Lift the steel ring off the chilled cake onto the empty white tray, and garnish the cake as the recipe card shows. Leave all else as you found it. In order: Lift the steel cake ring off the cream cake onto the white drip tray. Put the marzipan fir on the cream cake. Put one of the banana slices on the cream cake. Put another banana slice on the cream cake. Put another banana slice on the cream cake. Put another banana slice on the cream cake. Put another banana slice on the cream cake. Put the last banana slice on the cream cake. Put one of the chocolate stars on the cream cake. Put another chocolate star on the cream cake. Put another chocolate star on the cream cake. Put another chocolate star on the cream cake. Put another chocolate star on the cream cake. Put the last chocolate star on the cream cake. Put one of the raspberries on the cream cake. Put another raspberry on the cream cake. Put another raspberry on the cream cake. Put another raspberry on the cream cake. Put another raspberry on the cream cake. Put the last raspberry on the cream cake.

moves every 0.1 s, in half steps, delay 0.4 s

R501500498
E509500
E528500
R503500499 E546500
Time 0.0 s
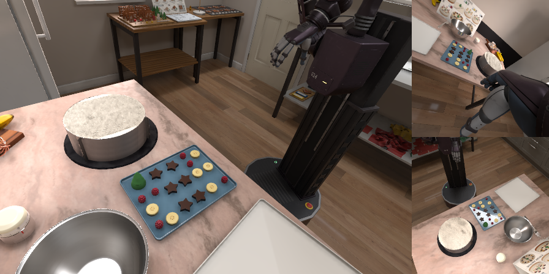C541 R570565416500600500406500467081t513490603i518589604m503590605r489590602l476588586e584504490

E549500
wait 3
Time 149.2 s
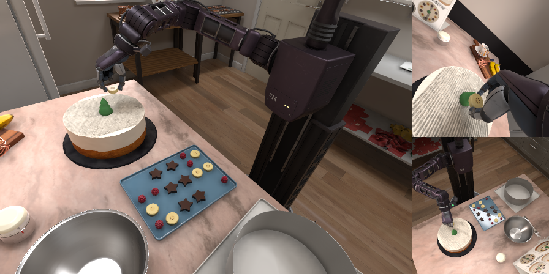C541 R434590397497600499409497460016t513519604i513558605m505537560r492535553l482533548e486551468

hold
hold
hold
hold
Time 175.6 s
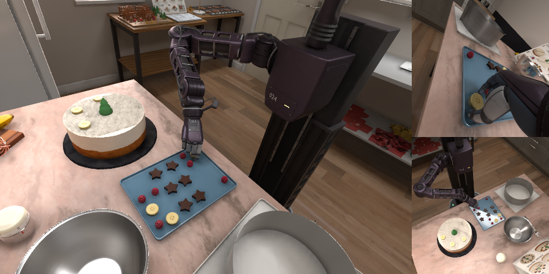C541 R502630374501600496512496401022t512515604i513563605m505536562r492534555l483533550e482572462

Rm500500498r500500498l500500499
Rt500504500i500496500
Ri500497500m500500498l500500498
Rr500500499
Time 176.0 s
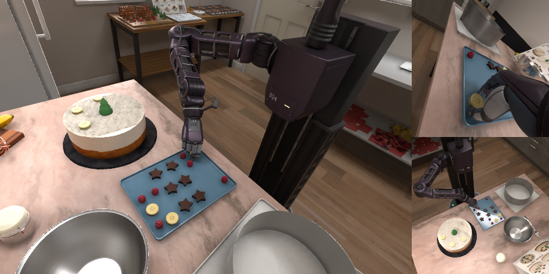C541 R502630374501600496512496401018t512518605i513560606m505536562r492534555l483533550e482572462

Rl500501499
R501492499501502501500
R501478499
R496448499500506500500
R482410499500514500500
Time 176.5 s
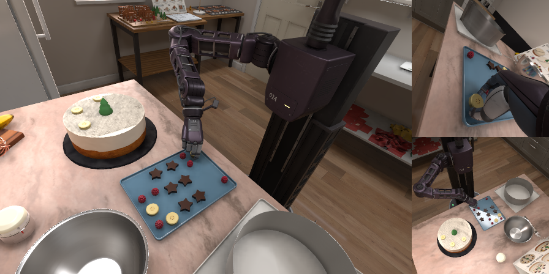C541 R502630374501600496512496401017t512518605i512559606m505536559r492534553l482533548e482572462

R459392499500522500500e506440520
R436394500500528500500e509442517
R417406500500530500500e509454514
R407410501500532500500e509460511
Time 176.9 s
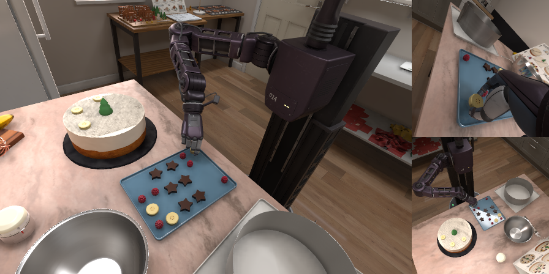C541 R501624374500600497508497400016t512519605i512559606m505536559r492534553l482534547e482570462

R400418500501534501500
R395432499500538503500
R387448499499542501500
R378468502499546501500
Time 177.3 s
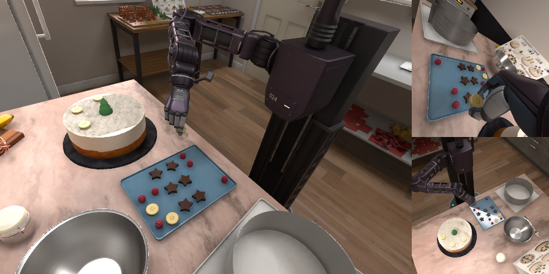C541 R487603374500600497489497401016t512519605i512559606m505536559r492534553l482534547e484559465

R373484502501548501500
R373494502501550501500e494494460
R400500500500540503500e495494465
R446500501500522503500
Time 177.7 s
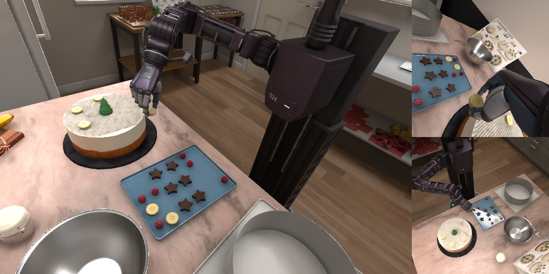C541 R465591374499600497463497407016t512519605i512559606m505536559r492534553l482534547e484554464

R486500500
hold
hold
hold
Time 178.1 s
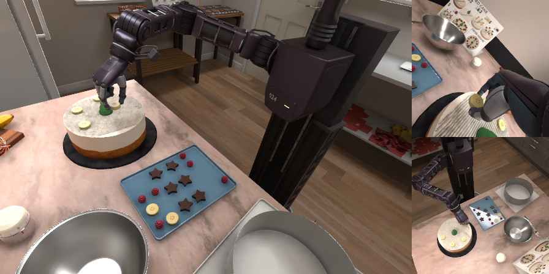C541 R442589375499600497438497422016t512519605i512559606m505536559r492534553l482534547e483552457

hold
R503530497
R503558497
R501574499
R501570499
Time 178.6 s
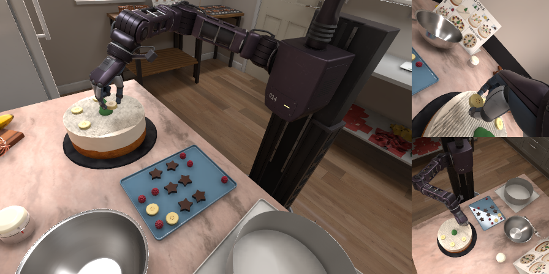C541 R442589375498600498437497422016t512519605i512559606m505536559r492534553l482534547e483552456

R501552499
R503534500
R503514500t500501500i500499500
R503504500t500499500i500501500
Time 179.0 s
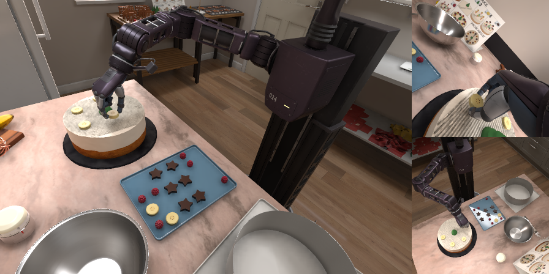C541 R442599375498600498437497422016t512519605i512559606m505536559r492534553l482534547e482557456

Rt500497500i500503500
Rt500495500i500505500
Rt500495500i500506500m500500501r500500501l500500501
Rm500500502r500500502
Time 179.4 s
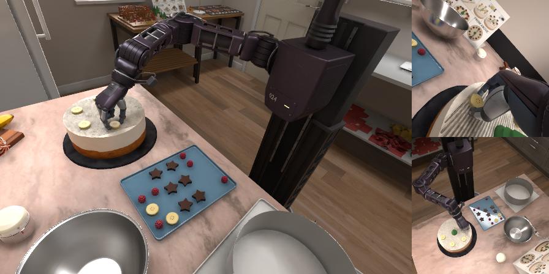C541 R441607375498600498437497422016t512519605i512559606m505536559r492534553l482534547e482560457

Ri500502500m500500502l500500501
Rm500500502l500500501
hold
Rr500500501
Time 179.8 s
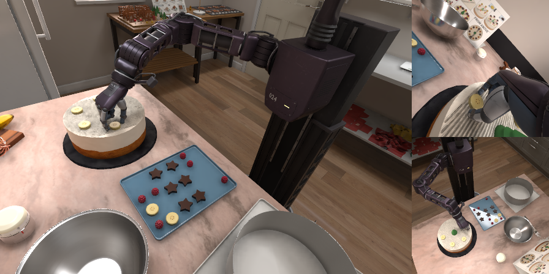C541 R441607375498600498437497422023t512514605i512564606m505536560r492534553l482534548e482560457

hold
Rl500499501
hold
hold
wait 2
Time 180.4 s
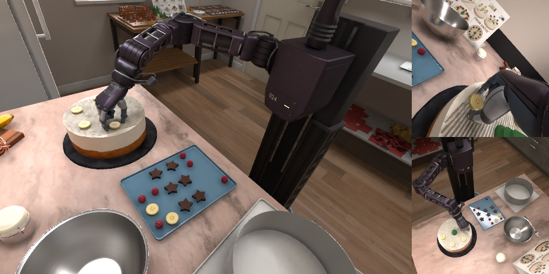C541 R441607375498600498437497422026t512513605i512566606m505536562r492534555l482534549e482560457

R504498499
hold
hold
R503498500
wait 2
R503478500
R504456499e503478500
R513428490e506460494
R524416476500496500500
R547436446500492500500
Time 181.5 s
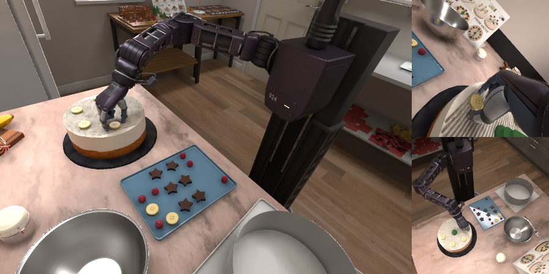C541 R442607375498600498437497422026t512513605i512566606m505536562r492534556l482533550e482560457

R567470417500488500500
R578502403500488500500
R581518403500488500500e500498428
R579536407500486500500e503502428
